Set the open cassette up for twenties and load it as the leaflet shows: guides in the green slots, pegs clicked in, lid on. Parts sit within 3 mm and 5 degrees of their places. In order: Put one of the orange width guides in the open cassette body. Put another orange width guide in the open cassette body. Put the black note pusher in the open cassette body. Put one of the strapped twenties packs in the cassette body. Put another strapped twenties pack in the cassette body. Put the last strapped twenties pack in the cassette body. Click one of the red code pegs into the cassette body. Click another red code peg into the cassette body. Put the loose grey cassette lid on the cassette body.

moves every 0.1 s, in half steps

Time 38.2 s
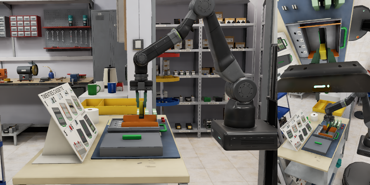C508 R503568598500600493600500498023e573450591

hold
R502502502
R504508504
R504514506
R502516506502498500500
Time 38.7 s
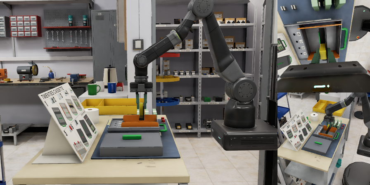C508 R503570599500600493600500498023e572451591

R502520502506498500500
R502526498506500500500
R504532496508500500500
R502536496508500502500
R502538496
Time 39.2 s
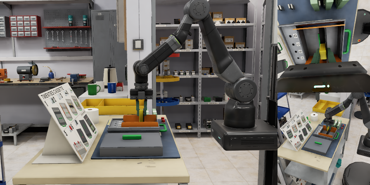C508 R503580598500600500600500499023e567454589

R502538498
R502536500
R500532500
R500522500
R500514500
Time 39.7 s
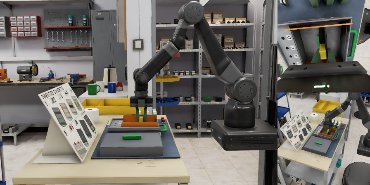C508 R502589598500600500600500499023e561458588

R498508500
hold
hold
R502498500500500500500
hold
hold
R502500500500500500511
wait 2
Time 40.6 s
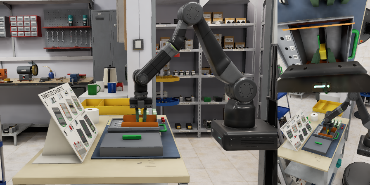C508 R502590598500600500600500499032e560459588

hold
hold
hold
R502494500
R502488500
R500474502
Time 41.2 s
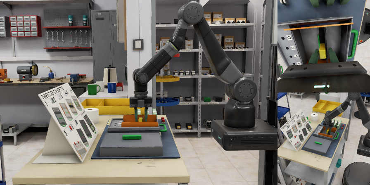C508 R502588598500600500600500499034e560458588

R500460502
R502452510
R502454522
R500464546
R498478570
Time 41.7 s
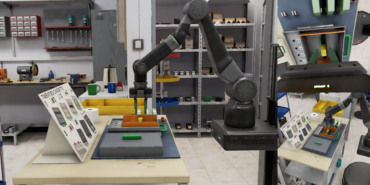C508 R501577606500600500600500499034e567454591

R498488590
R498496600
R498498606
R498498606
R498500604
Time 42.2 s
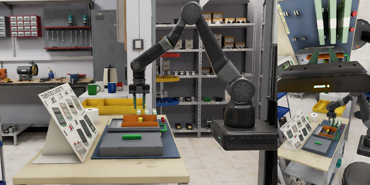C508 R500576631500600499600500499034e564456604

R498500602
R498502596
R498502586
R500502568
R500500548
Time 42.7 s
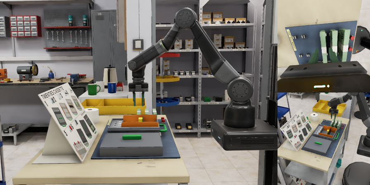C508 R499577657500600499600500499034e561461617

R502500524
R502498510
hold
hold
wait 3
R502498496
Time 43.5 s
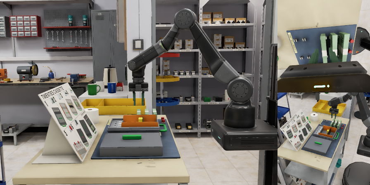C508 R499577659500600500600500499034e560461619

hold
hold
hold
R502502498
R502506498
R502514496
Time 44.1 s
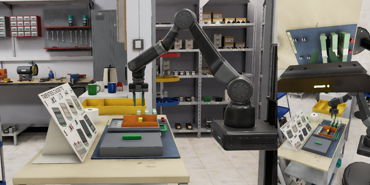C508 R499578659500600500600500499034e560462619

R502522496
R502526498
R502526498
R502520498
R500514498
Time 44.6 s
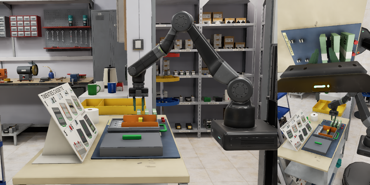C508 R499585659500600500600500499034e557464620

R502508498
hold
R502500500
hold
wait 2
R502498498500502500466
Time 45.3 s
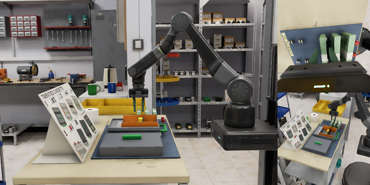C508 R499586659500600500600500499034e556465620

hold
hold
hold
hold
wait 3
R502492498
